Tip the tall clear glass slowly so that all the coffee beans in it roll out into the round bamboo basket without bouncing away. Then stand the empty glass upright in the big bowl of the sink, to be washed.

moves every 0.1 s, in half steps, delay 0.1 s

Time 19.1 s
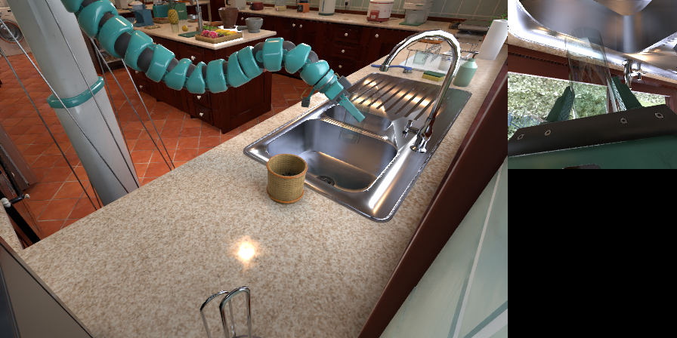C537 R581591434575562475518517597065e480566461

R533548532526494484500
R528568529516496490500
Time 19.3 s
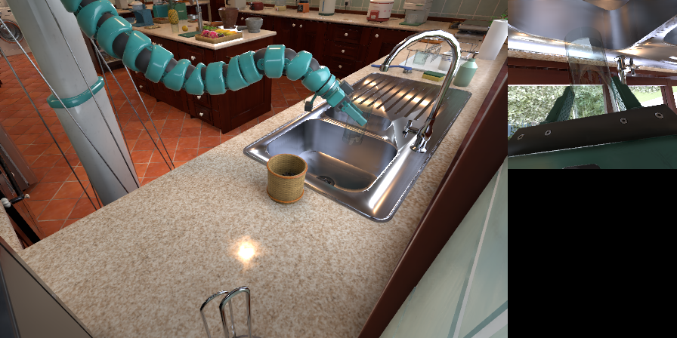C537 R585595438579559483517506598065e480568458

R519584523
R508580514
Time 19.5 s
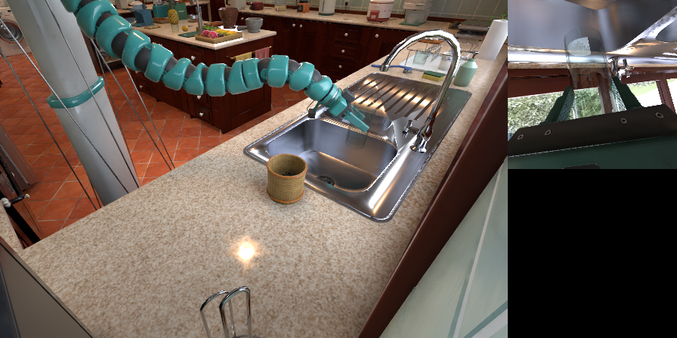C537 R589603440581557486516501599065e482569458

R498564507500500500500
R494534503
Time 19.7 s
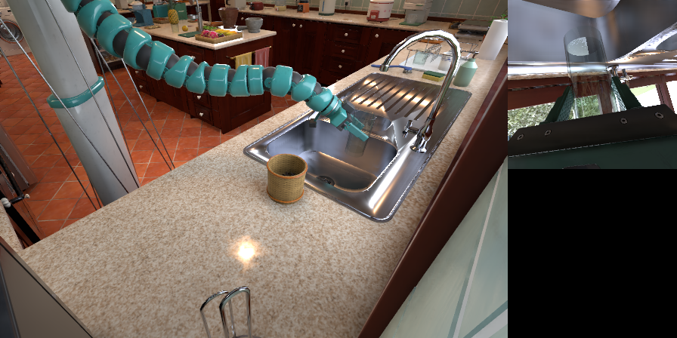C537 R590611441581557486516500599065e482571458

hold
R494500500
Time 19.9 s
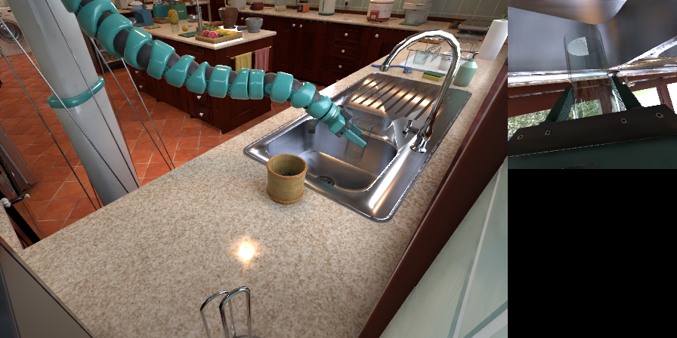C537 R590614441581557487516500599065e482571458

hold
hold
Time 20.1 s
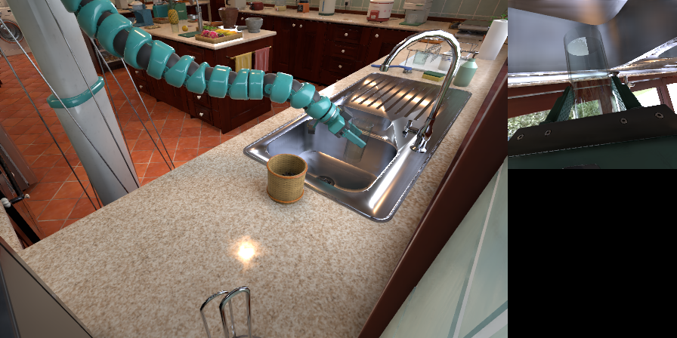C537 R589614441581557486516500599065e482571458

R499496501
hold
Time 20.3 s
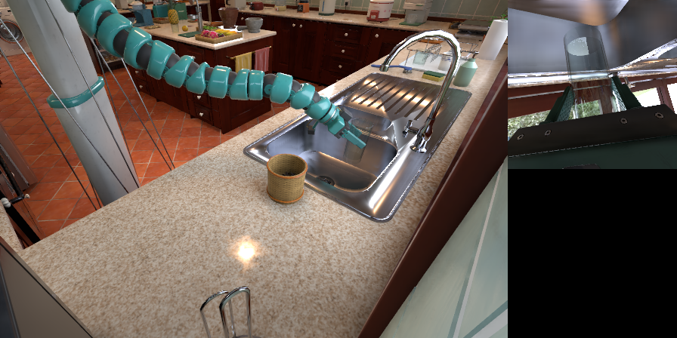C537 R589615441581557486516500599065e482571458

R500496503
R500496503
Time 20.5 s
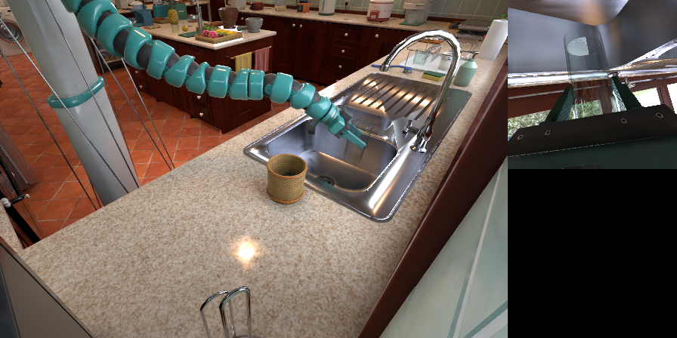C537 R590615441581557486516500599065e482571458

hold
hold
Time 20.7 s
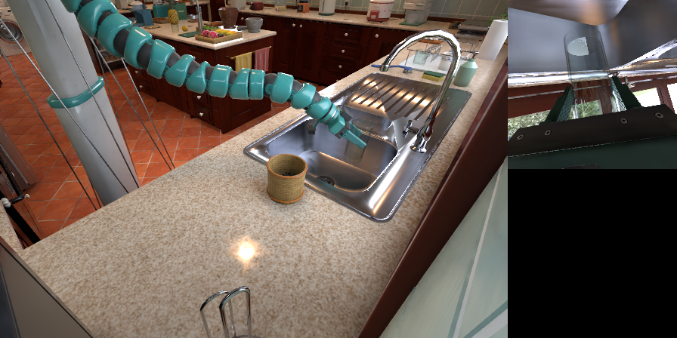C537 R590614441581557486516500599065e482571458

R499500501
R499508501e504504493
R497520503e503520494
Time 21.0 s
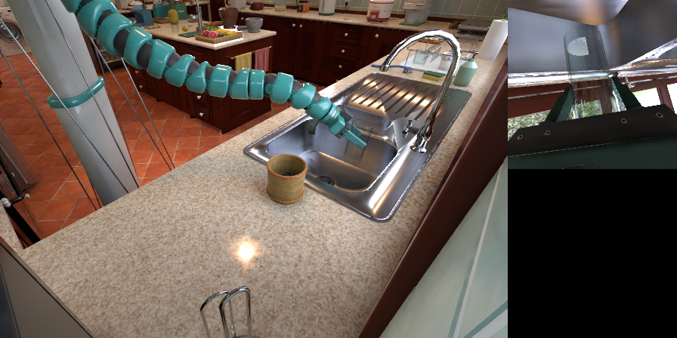C537 R590615441581557486516500599065e483571458

R496534501e501534496
R499544501e504536496
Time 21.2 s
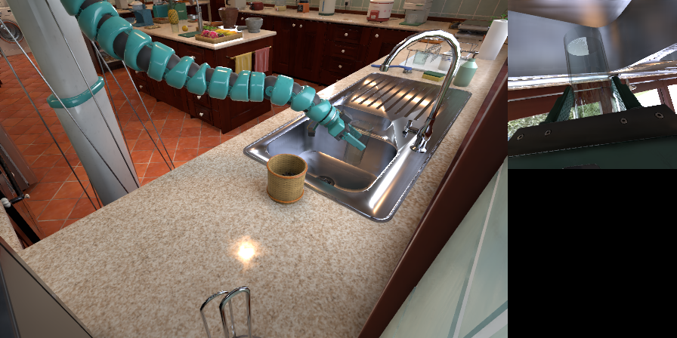C537 R590618441581557486516500599065e482575457

R499548501e506540497
R497544503e504540499
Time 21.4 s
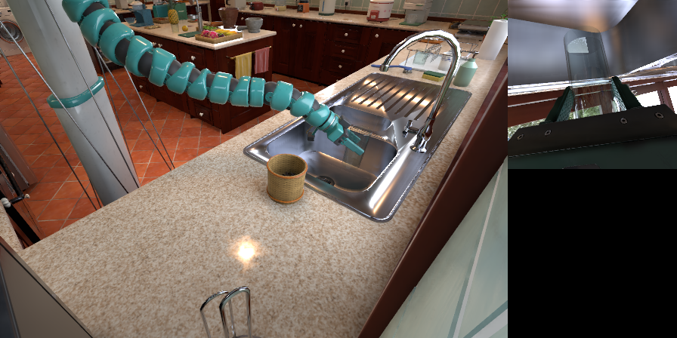C537 R590624441581557486516501599065e483580457

R497538503e504538499
R499536501e503536497
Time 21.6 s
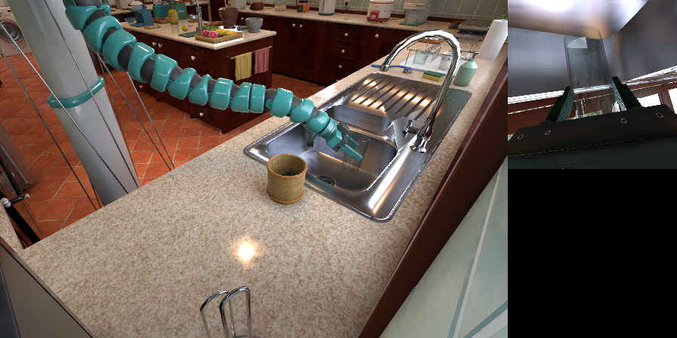C537 R590629441581557486516501599065e483584457

R499536501e503538497
R496540501e503540497
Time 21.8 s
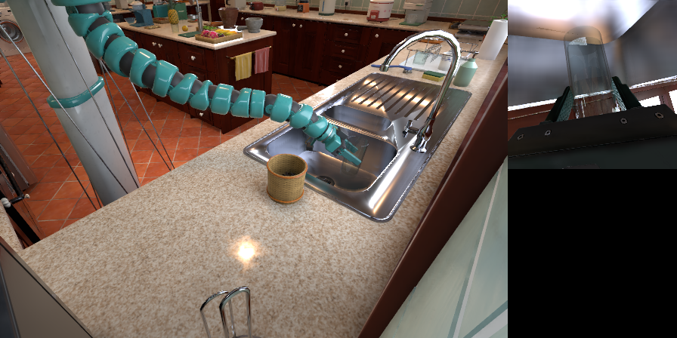C537 R590634441581557486516500599065e483589457

R497536503e503538497
R499538501e504538499
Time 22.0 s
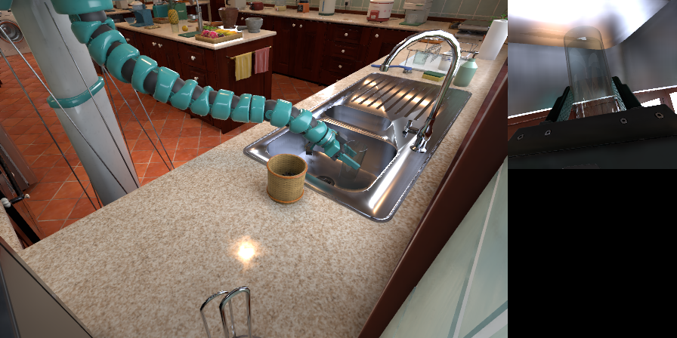C537 R590638441581557486516500599065e483593457

R499536501e504538499
R497538503e503538497
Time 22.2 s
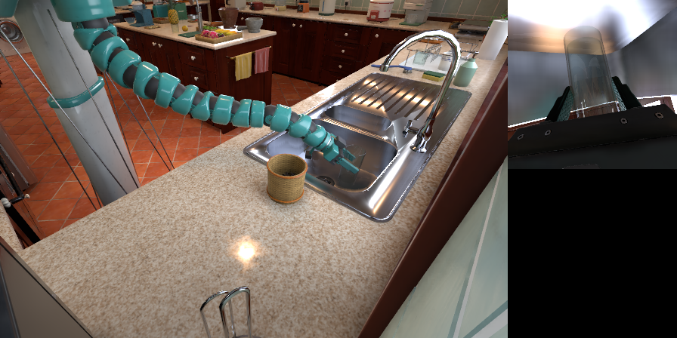C537 R590643441581557487516500599065e483598457

R497534500e503540497
R499528501e501540499
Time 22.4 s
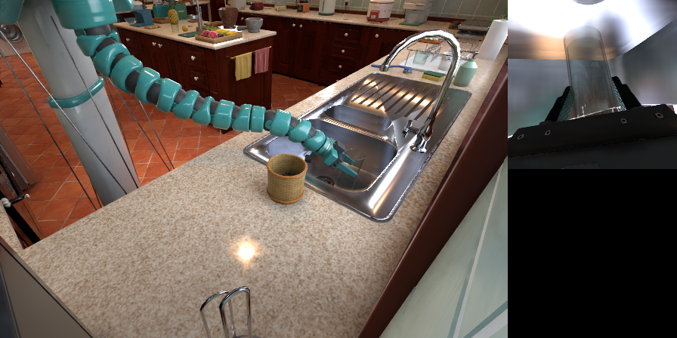C537 R590647441581557486516500599065e483603457

R499514504e503524500
hold
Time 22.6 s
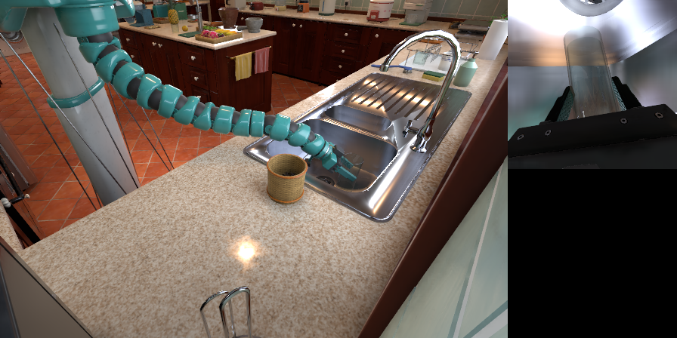C537 R590650441581557486516500599065e482606457

R497502503
hold
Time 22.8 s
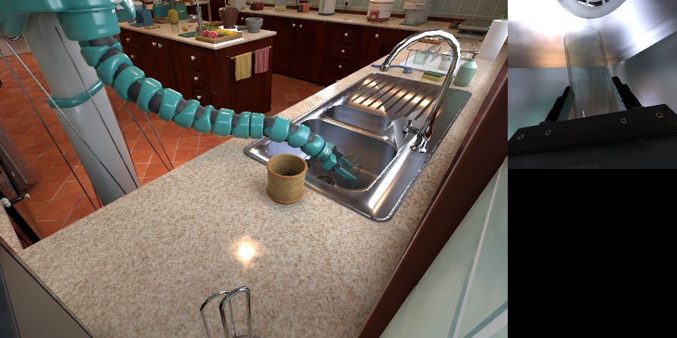C537 R590650441581557486516501599065e482606457

hold
R499502501501500501535
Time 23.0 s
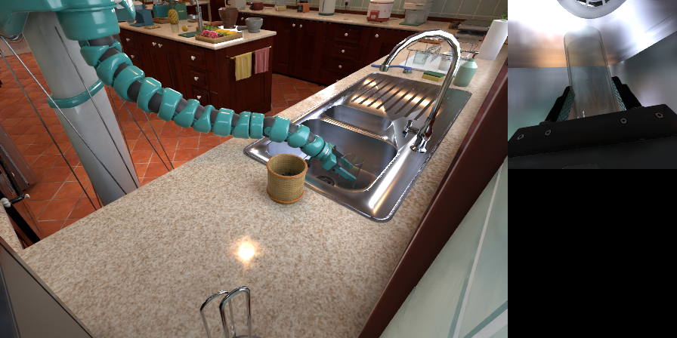C537 R590650441581557486516501599065e482606457

hold
hold
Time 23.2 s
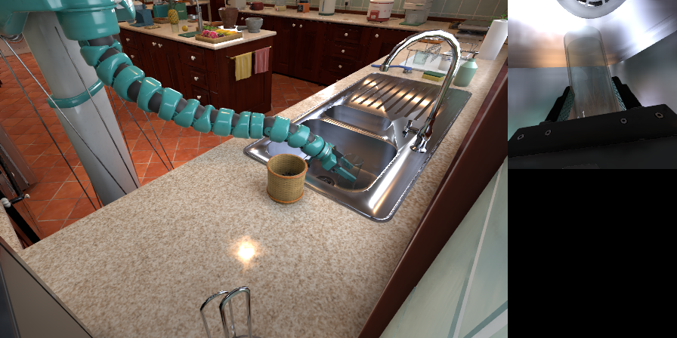C537 R590650441581557486516500599065e482606457

hold
hold
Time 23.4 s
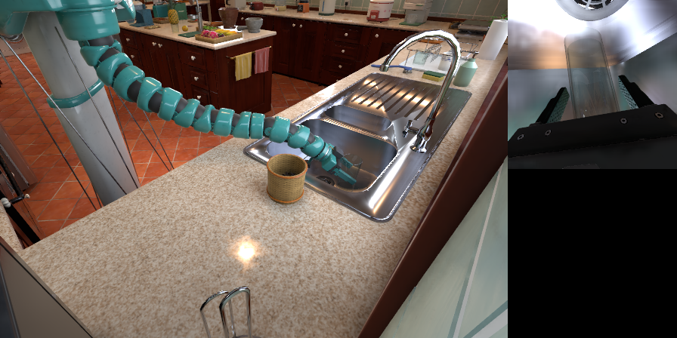C537 R590651441581557487516500599100e483606457

hold
hold
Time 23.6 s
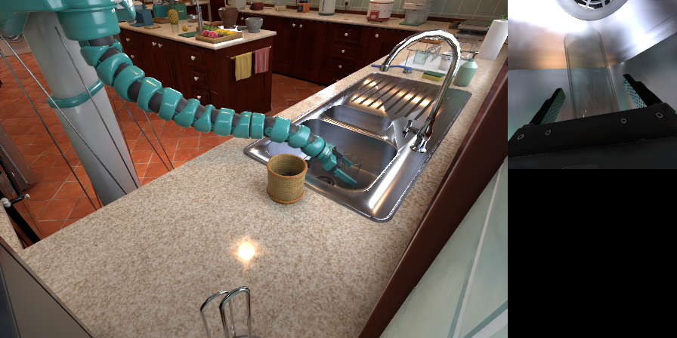C537 R590650441581557487516500599100e483606457

R499486501
R497474503
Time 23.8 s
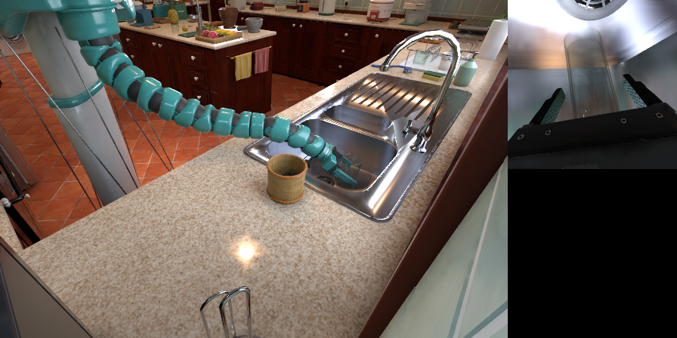C537 R590650441581557487516500599100e482606457

R497458503
R496444501
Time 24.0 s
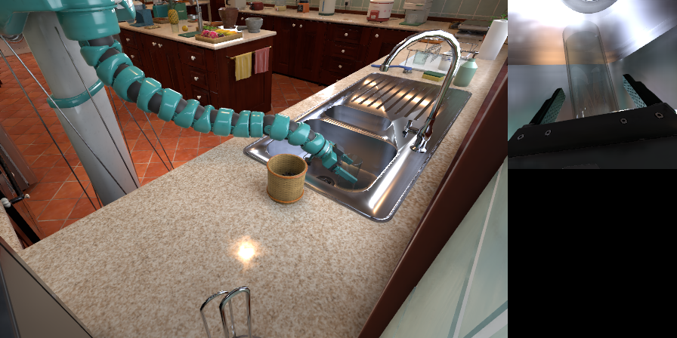C537 R590646442581557487516500599100e482605458

R492422500
R486410503
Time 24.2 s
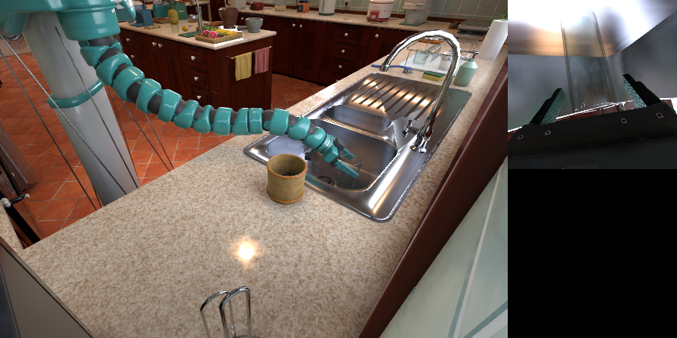C537 R589638441581557487516500599100e481604458

R477402505
R469402508
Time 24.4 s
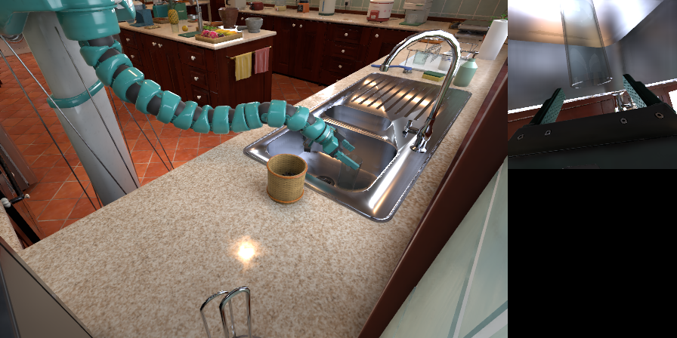C537 R587628442581557487516500599100e480602460

R456410509
R446422510
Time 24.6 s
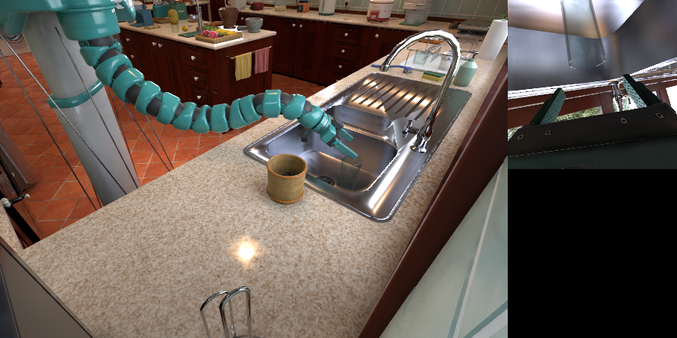C537 R582618443581557487516500599100e479600462

R443444510
R452462510
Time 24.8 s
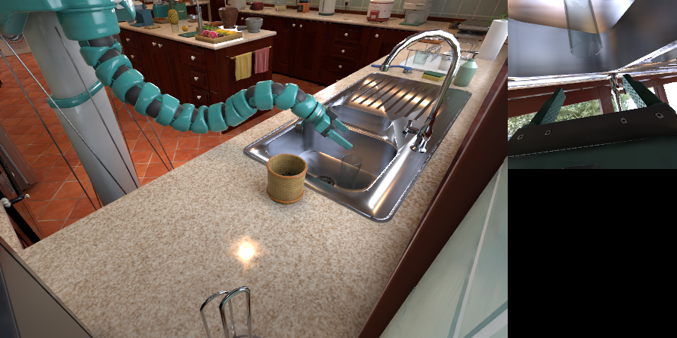C537 R576611444581557487516500599100e476601464

R470480507
hold
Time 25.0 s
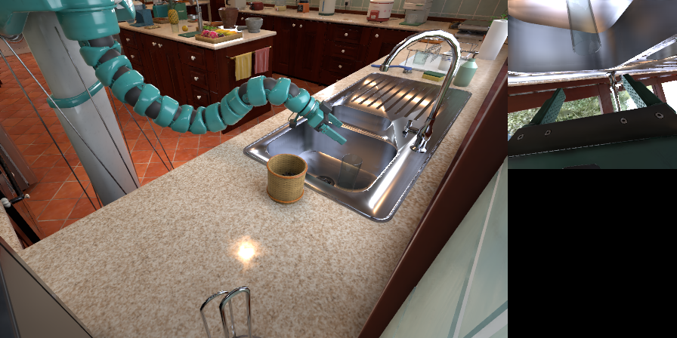C537 R572609444581557487516500599100e474601465

hold
hold
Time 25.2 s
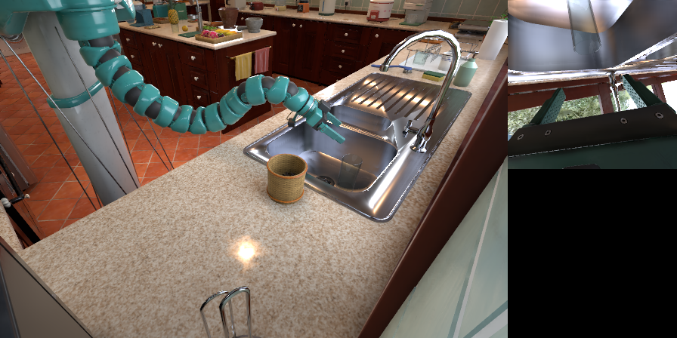C537 R573609444581557487516500599100e474601465

hold
hold
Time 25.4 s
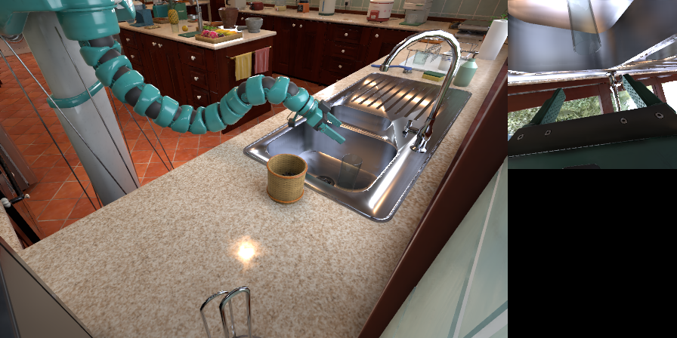C537 R572609444581557487516500599100e474601465

hold
hold
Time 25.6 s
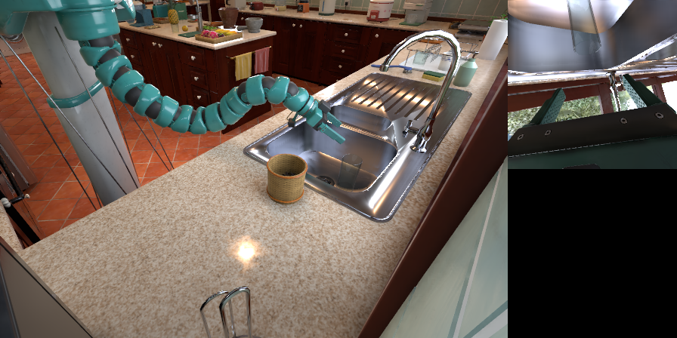C537 R572609444581557487516500599100e474601466

hold
hold
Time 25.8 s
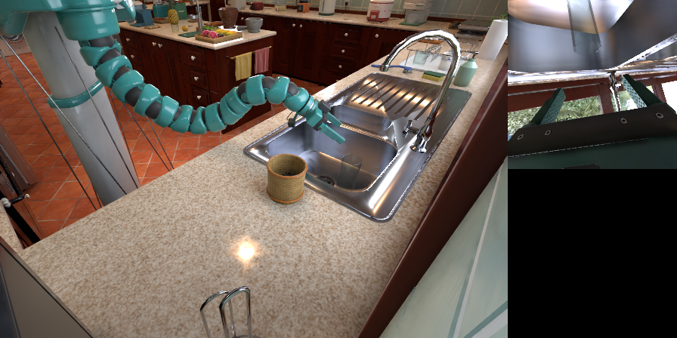C537 R572609444581557487516500599100e474601466

hold
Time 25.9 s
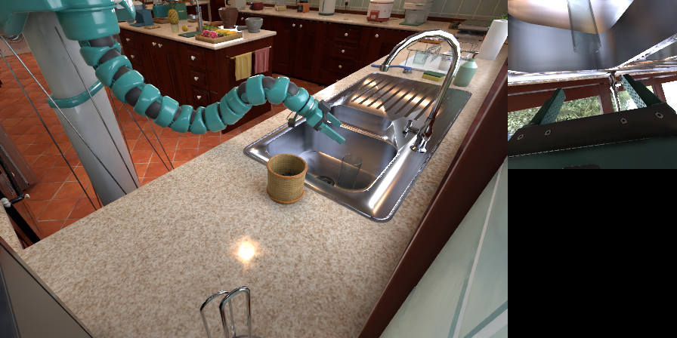C537 R572609444581557487516500599100e474601466

hold
hold
hold
hold
hold
hold
hold
hold
hold
R497498503
done
